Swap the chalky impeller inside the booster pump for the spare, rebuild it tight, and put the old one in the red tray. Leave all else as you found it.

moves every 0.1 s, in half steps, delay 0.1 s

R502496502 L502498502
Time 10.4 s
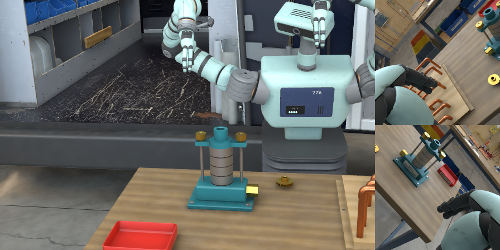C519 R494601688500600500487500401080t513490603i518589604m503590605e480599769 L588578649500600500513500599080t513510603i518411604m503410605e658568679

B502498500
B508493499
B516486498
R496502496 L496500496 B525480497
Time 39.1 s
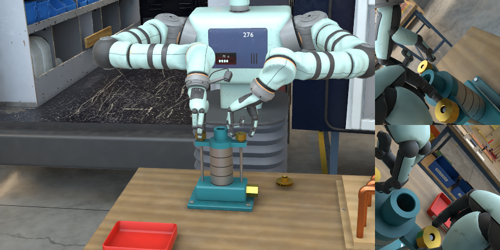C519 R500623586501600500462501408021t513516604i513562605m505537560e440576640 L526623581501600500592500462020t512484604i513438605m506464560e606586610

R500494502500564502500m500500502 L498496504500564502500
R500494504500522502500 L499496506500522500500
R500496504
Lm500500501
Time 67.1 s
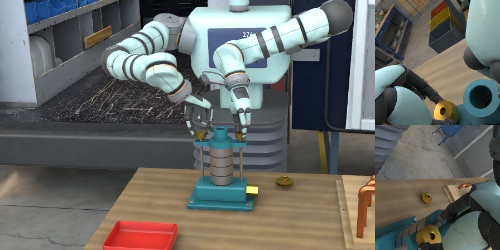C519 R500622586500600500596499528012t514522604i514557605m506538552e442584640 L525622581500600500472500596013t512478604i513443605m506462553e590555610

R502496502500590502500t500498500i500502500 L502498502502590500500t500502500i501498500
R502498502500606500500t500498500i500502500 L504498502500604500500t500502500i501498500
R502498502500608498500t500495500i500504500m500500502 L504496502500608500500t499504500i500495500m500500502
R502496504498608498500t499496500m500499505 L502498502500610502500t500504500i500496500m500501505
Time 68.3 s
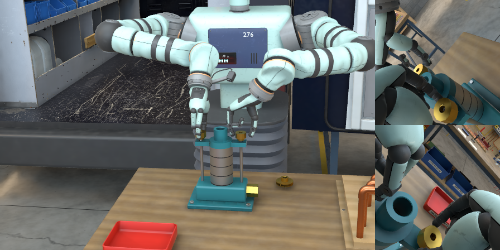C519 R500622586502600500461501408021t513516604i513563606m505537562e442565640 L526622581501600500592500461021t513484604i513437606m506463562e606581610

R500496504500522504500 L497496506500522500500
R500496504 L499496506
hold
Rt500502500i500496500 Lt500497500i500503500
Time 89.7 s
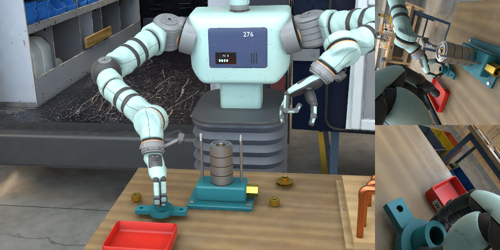C519 R473658563500600500507500400028t512519604i518560605m503560605e433594648 L558611568488591460596500472036t512494604i513427605m505464562e639561626

R502492504
hold
hold
hold
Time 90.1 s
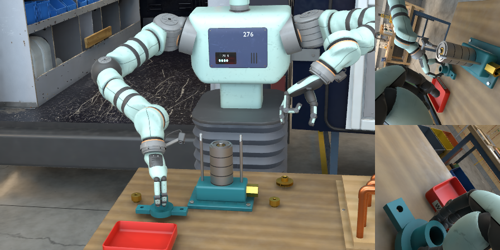C519 R473658563500600500507500400028t512519604i518560605m503560605e433594648 L558611568488591460596500472036t512494604i513427605m505464562e639561626

R500502502t503520495
R500508502
R500510504
R500508504
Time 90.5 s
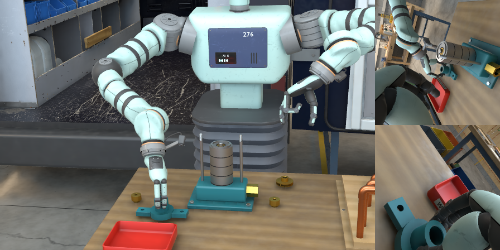C519 R473660563500600500507500400028t513519605i518560605m503559605e433595648 L558612568488591460596500472036t512494604i513427605m505464562e639561626

hold
hold
hold
R500496502t500510498i500493499m500497499
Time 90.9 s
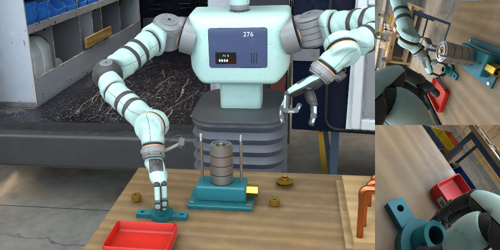C519 R473661563500600500507500400028t514519605i518560605m503559605e434596648 L558611568488591460596500472036t512494604i513427605m505464562e639561626

Rt499500500i500499500m500499500
Rt500499500i500501500m500501500
R502492504t500499500i500502500m500502500
R502472504t500499500i500502500m500503500
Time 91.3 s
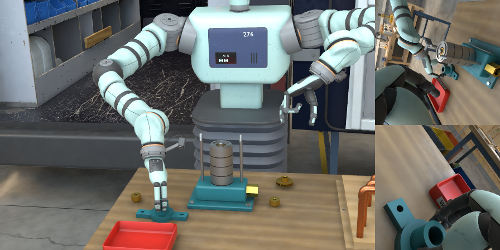C519 R473661563500600500507500400032t513516605i518562606m503561605e434596648 L558611568488591460596500472036t512494604i513427605m505464562e639561626

R502446504t500498500i500503500m500503500
R509424507t500491500i500508500m500508500
R519410512t500487500i500513500m500513500
R526404517t500484500i500516500m500516500e492446495
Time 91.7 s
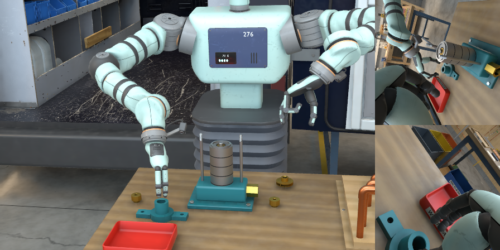C519 R475648564500600500507500400042t513512605i518567606m503566605e431591648 L558611568488591460596500472036t512494604i513427605m505464562e639561626

R532404519e497444494
R534404519e503448492
R536406520e505448494
R546416525
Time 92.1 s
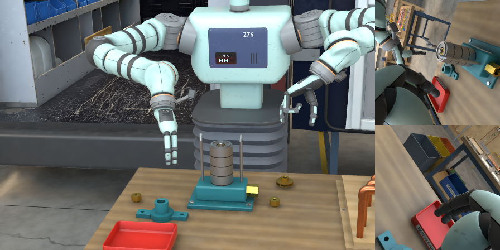C519 R482627568500600499507499400069t513498605i518581606m503580605e430579647 L558611568488591460596500472036t512494604i513427605m505464562e639561626

R557430532
R573454539
R584478544
R588492547
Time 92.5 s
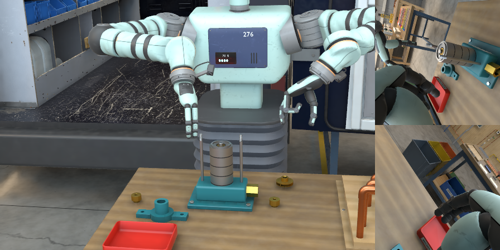C519 R496615575500600500507500400070t513498605i518581606m503580605e434569645 L558611568488591460596500472036t512494604i513427605m505464562e639561625

R584504546
R561536534
R534566519
R513572509
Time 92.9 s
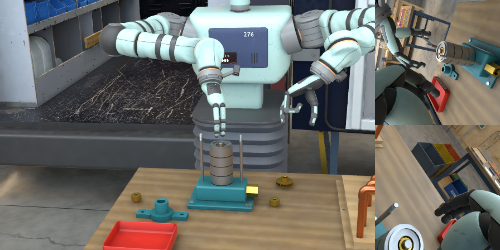C519 R512621583500600500507500400070t513498605i518581606m503580605e442569639 L559611568488591460596500472036t512494604i513427605m505464562e639561625

R500562504
R496534504
hold
hold
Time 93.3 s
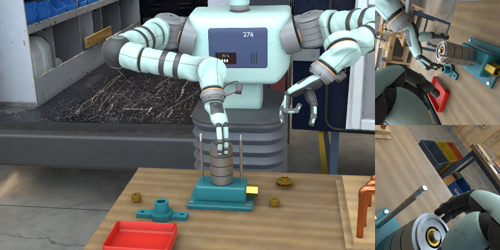C519 R513632584500600500507500400070t513498605i518581606m503580605e443577638 L558612568488591460596500472036t512494604i513427605m505464562e639561625

hold
Rt499501500i499498500m500497500
Rt499507500i499493500m500492500
Rt500510500i500489500m500489500
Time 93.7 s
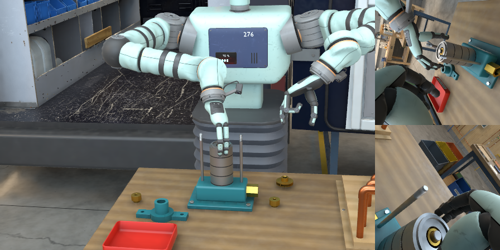C519 R513632584500600500507500400068t513498605i518580606m503579605e443577638 L559611568488591460596500472036t512494604i513427605m505464562e639561626

Rt500510500i500490500m500495500
Rt500502500i500497500m500495500
Ri499500500m500499500
Rt500508500i500496500m501496500
Rt501516499i500492499m501495499
Ri500491499
R498498504t501517499i500490499m500493499
Rm500492499
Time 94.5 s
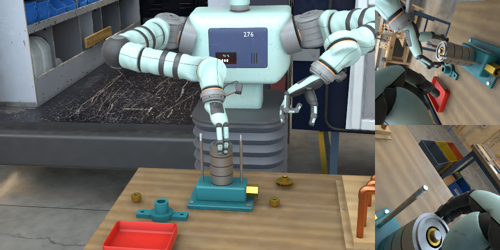C519 R513632584500600500507500400053t513506605i518572605m503572605e443577639 L559611568488591460596500472036t512494604i513427605m505464562e639561626

Rt500516499i499489500
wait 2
R498474502
R498452502
R498438504
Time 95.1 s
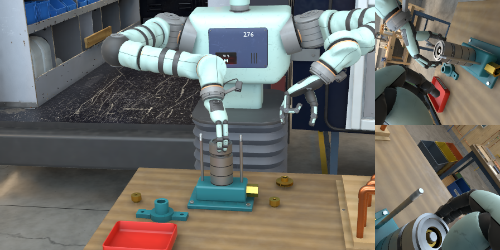C519 R513629584500600500507500400053t513506605i518571606m503571605e443576639 L559612568488591460596500472036t512494604i513427605m505464562e639561625

R497428506
R486424519
R470428535
R452454556
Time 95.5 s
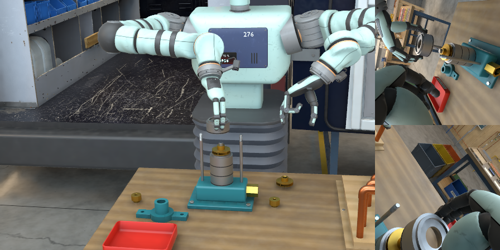C519 R511614586500600500507500400053t513505605i518571606m503571605e441567640 L559612568488591460596500472036t512494604i513427605m505464562e639561626

R434484574
R430506580
R434520576
R448548561
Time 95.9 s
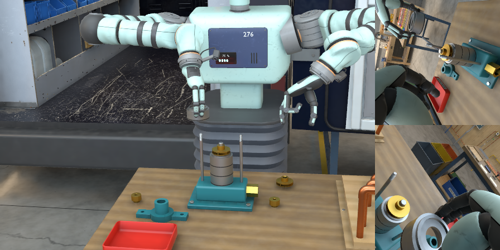C519 R495613603500600499507499400053t513505605i518571606m503571605e424563654 L558611568488591460596500472036t512494604i513427605m505464562e639561626

R461576546
R473590533
R477594526
R480596524
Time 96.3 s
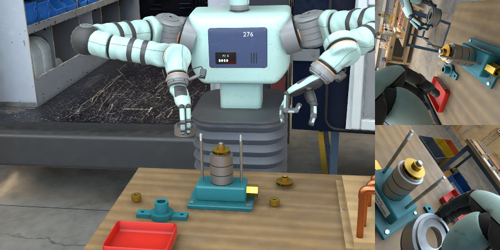C519 R489629610500600500507500400053t513505605i518571606m503571605e418571659 L558611568488591460596500472036t512494604i513427605m505464562e639561625

R484596523
R488596519e497562512
R491592513e503558508
R497574508e505550507
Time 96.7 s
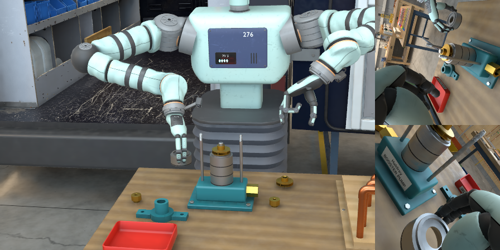C519 R485654614500600500507500400053t513505605i518571606m503571605e416589663 L558611568488591460596500472036t512494604i513427605m505464562e639561625

R500550504
R500524502
hold
hold
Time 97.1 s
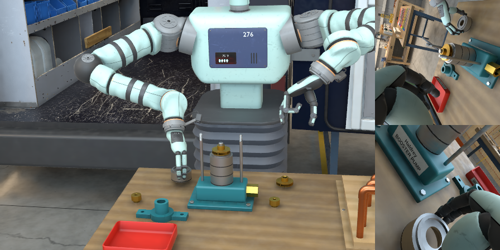C519 R485662615500600500507500400053t513505605i518571606m503571605e417594664 L558611568488591460596500472036t512494604i513427605m505464562e639561625

hold
R500496502
hold
R502496500
R502496500
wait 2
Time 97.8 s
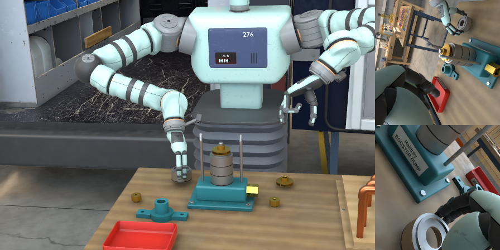C519 R485662614500600500507500400053t513505605i518571606m503571605e417594664 L558611568488591460596500472036t512494604i513427605m505464562e639561625

R500502502
R500510502t499517499i500490499
R500512502
R500510502
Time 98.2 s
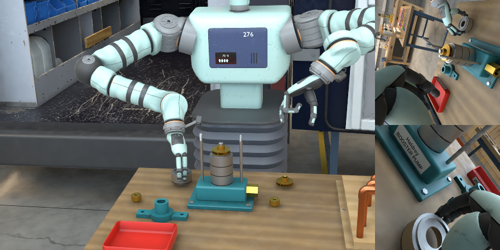C519 R485664614500600500507500400053t513505605i518571606m503571605e417595664 L558611568488591460596500472036t512494604i513427605m505464562e639561625

hold
hold
hold
Rt500509500i500495500m500496500
Rt501500500i500500501m500499500
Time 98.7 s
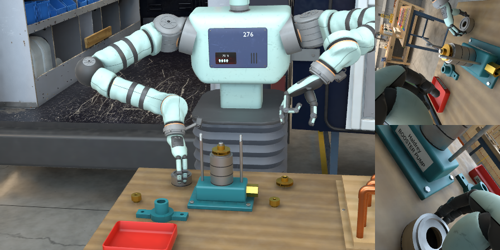C519 R485665614500600500507500400053t512505605i518571605m503572605e418596664 L558611568488591460596500472036t512494604i513427605m505464562e639561625

Rt500499500i500501500m500501500
R500494502t500499500i500501500m500502500
R500472502t500498500i500502500m500503500
R502446502t500498500i500503500m500503500
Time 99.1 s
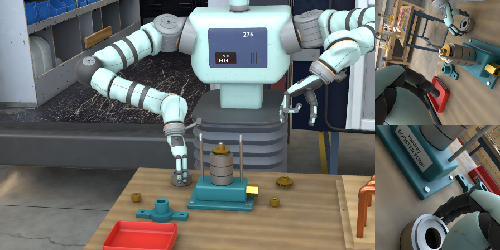C519 R485662614500600500507500400058t512503605i518573606m503574606e417595664 L558611568488591460596500472036t512494604i513427605m505464562e639561625

R504424498t500494500i500507500m500507500
R507406493t500496500e495434485
R513400487e504428478
R518400484
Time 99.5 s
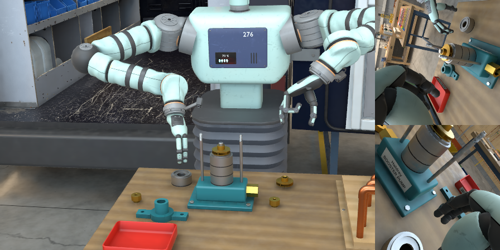C519 R486646613500600500507500400069t512498605i518579606m503580606e416586662 L558611568488591460596500472036t512494604i513427605m505464562e639561625

R520398480
R522400478
R529408471
R538420460
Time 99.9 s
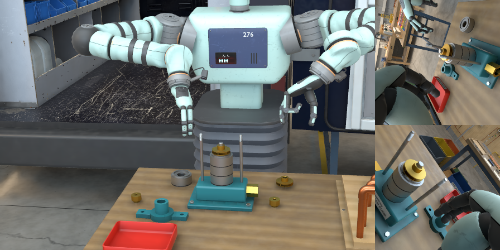C519 R491624608500600500507500400070t512498605i518580606m503580606e419571658 L558611568488591460596500472036t512494604i513427605m505464562e639561625

R552446445
R563474432
R568490426
R565504430
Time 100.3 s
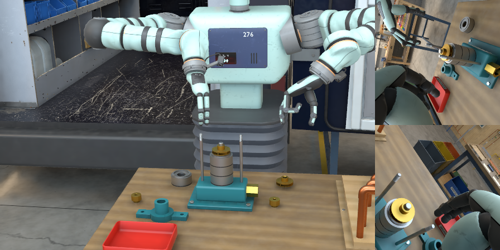C519 R506615592500600501507501400070t512498605i518580606m503580606e435565644 L558612568489591460596500472036t512494604i513427605m505464562e638561625

R547538448
R527568470
R509578489
R498576498
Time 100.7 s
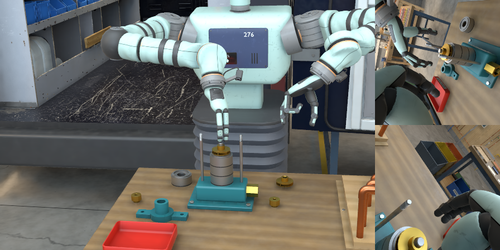C519 R513625584500600501507501400070t512498605i518580606m503581606e443571639 L559612568488591460596500472036t512494604i513427605m505464562e639561625

R496564502
R498550504
R498528504
hold
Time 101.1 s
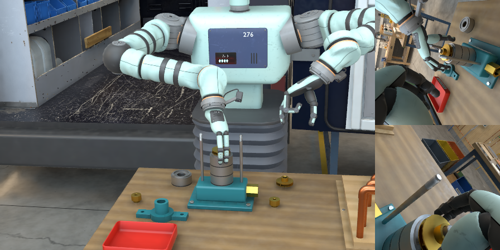C519 R513638584500600500507500400070t512498605i518580606m503581606e444582638 L559611568488591460596500472036t512494604i513427605m505464562e639561626

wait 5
R498496504
hold
hold
R498498502t500501500i500499500m500498500
Rt500507500i500494500m500492500
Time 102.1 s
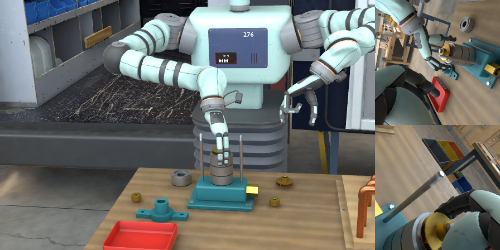C519 R513638584500600500507500400070t512498605i518580606m503580606e444582639 L559611568488591460596500472036t512494604i513427605m505464562e639561625

Rt500511500i500490500m500489500
Rt500510500i500490500m500494500
Rt500498500i500498500m500495500
Rt500502500i499500500m500499500
Rt501510500i499496500m500497499
Rt501519499i499492500m500495499
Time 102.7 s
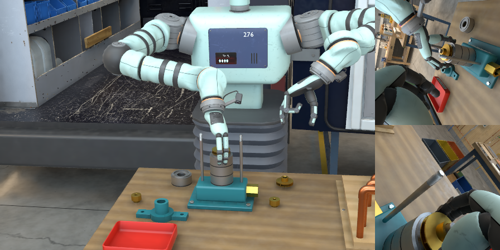C519 R513639584500600500507500400057t512503605i518573606m503572606e444582639 L559611568488591460596500472036t512494604i513427605m505464562e639561625

Ri500491500
Rt501518498i500489499m501492499
Rt500517498
hold
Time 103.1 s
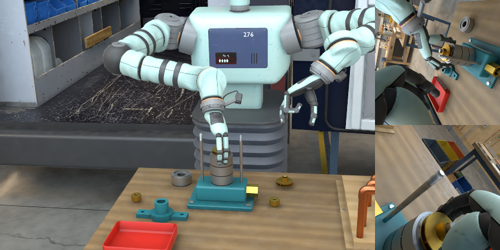C519 R513639584500600500507500400053t513506605i518572606m503572605e444582639 L559611568488591460596500472036t512494604i513427605m505464562e639561626

hold
R500476504
R500452504
R498438502
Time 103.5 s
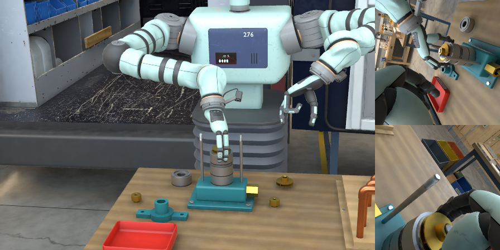C519 R513636584500600500507500400053t512506605i518572606m503572605e443581639 L559612568488591460596500472036t512494604i513427605m505464562e639561626

R500432502
R500430502
R496430504e500454502
R481426512e485448513
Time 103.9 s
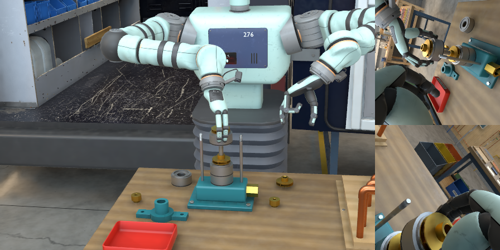C519 R513622584500600500507500400053t512506605i518572606m503572605e443573639 L559611568488591460596500472036t512494604i513427605m505464562e639561626

R464428523
R440454538
R419484548
R409502551
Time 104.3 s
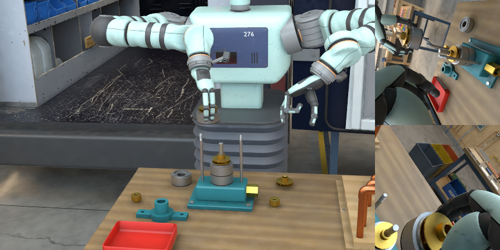C519 R500610591500600499507499400053t512506605i518572606m503572605e431563648 L559612568488591460596500472036t512494604i513427605m505464562e639561626

R411512550
R419532546
R430552541
R438566536
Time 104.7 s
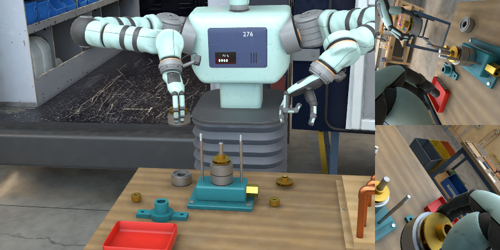C519 R484616599501600499507499400053t512506605i518572606m503572605e419565659 L558611568488591460596500472036t512494604i513427605m505464562e639561626

R445574533
R447576531
R447576531
R451578531
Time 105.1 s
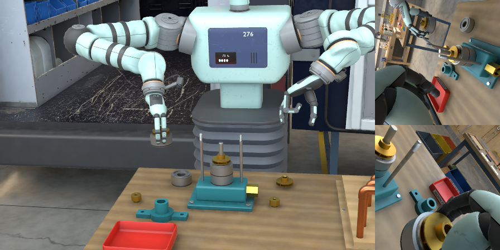C519 R471633606500600500507500400053t512506605i518572606m503572605e410573671 L558611568488591460596500472036t512494604i513427605m505464562e639561625

R455580528
R466582521
R481582514t502518499m500493499
R491568507
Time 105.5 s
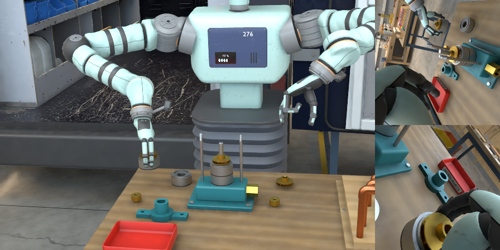C519 R462655611500600500507500400053t512506605i518572605m503572605e406585680 L558611568488591460596500472036t512494604i513427605m505464562e639561625

R498548504
R502522502
R502502502
hold
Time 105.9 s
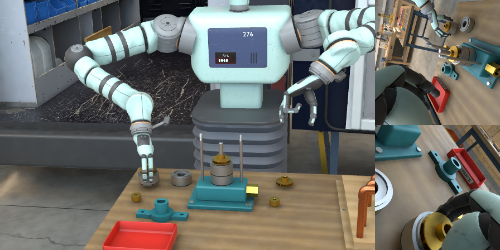C519 R462662611500600500507500400053t513506605i518572605m503572605e407590680 L558611568489591460596500472036t512494604i513427605m505464562e638561625

hold
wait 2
R502496500
R504494500
hold
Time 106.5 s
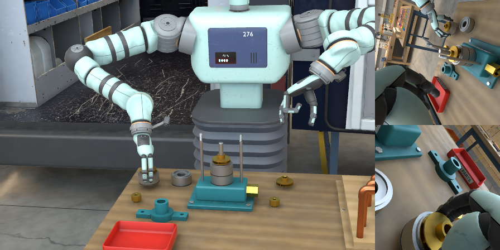C519 R462662611500600500507500400053t513506605i518572605m503572605e407590680 L558611568488591460596500472036t512494604i513427605m505464562e638561625

Rt500517499
hold
hold
R500504502
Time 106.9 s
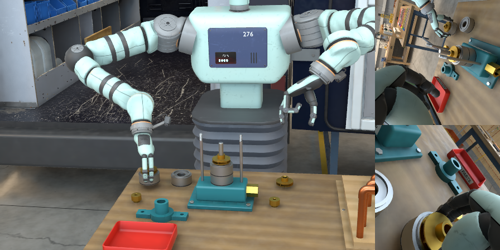C519 R462662611500600500507500400053t513506605i518572605m503572605e407590680 L558611568488591460596500472036t512494604i513427605m505464562e638561625

R500512502
R502512502
R502510502
R502506502
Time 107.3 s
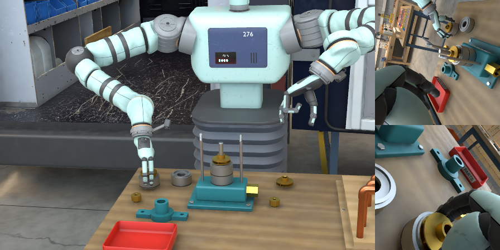C519 R462665611500600500507500400053t513506605i518572605m503572605e408592679 L558611568488591460596500472036t512494604i513427605m505464562e638561625

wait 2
Rt500509500i499495500m500496500
R500498502t501500500i500499500m500499500
Rt500499500i500501500m500501500
R500494502t500499500i500502500m500502500
R500480502t500498500i500502500m500503500e499482494
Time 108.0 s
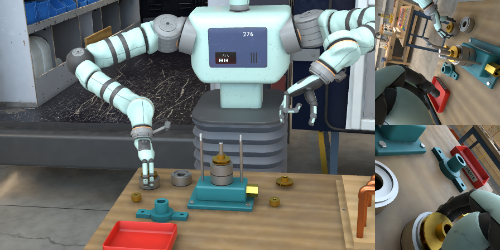C519 R462665611500600500507500400056t513504605i518573605m503572605e408592679 L558611568488591460596500472036t512494604i513427605m505464562e638561625

R500460502t500498500i500503500m500503500
R502446502t500493500i500506500m500507500
R504438500t500495500
R517428494t500497500m501504500
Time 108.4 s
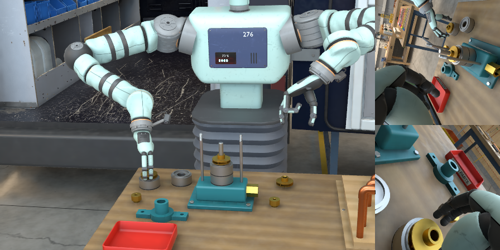C519 R462658611500600500507500400063t513501605i518577606m503576606e407587679 L558611568488591460596500472036t512494604i513427605m505464562e638561625

R534420483
R545420476i499501500
R551422475
R551422475
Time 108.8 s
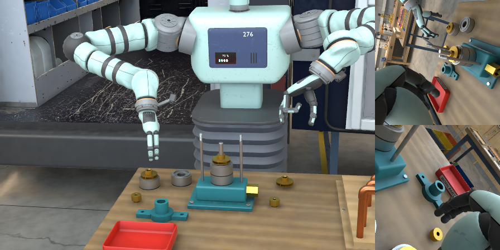C519 R468642608500600500507500400070t512498605i518580605m504580606e408579674 L558611568489591460596500472036t512494604i513427605m505464562e638561625

R553422475
R553424475e533460449
R555426473
R561438468
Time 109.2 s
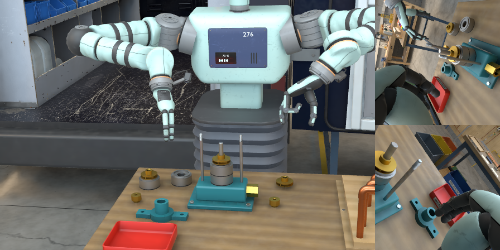C519 R481623601500600500507500400070t512498605i517581605m504580606e417569661 L558611568489591460596500472036t512494604i513427605m505464562e639561625

R570454465
R576472461
R581488458
R583498458
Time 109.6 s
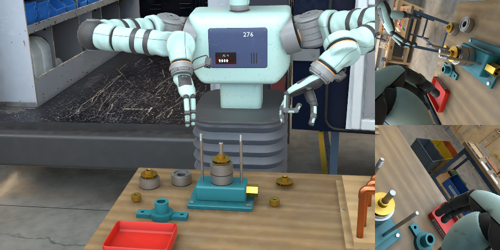C519 R498615592500600501507501400070t512498605i517581605m504580606e431567647 L558611568489591460596500472036t512494604i513427605m505464562e639561625

R578506459
R555534471
R530566485
R510576497
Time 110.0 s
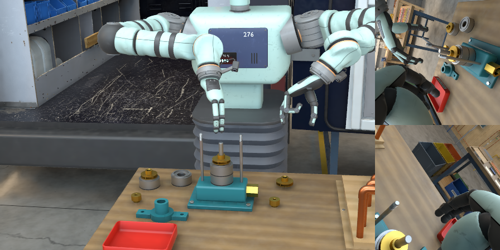C519 R512618585500600501507501400070t512498605i517581605m504580606e442569639 L559612568488591460596500472036t512494604i513427605m505464562e639561625

R498570502
R496566504
R498564504
R498556502
